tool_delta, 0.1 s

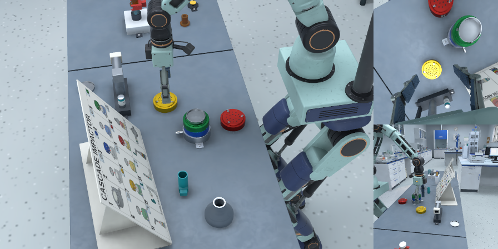R -103 1169 1214, 1 100 0, 2 0 -100, 104. Base. Camera 2068, -3 74 67, 100 3 0

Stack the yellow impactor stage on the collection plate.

R488484529501500502500 B500500500
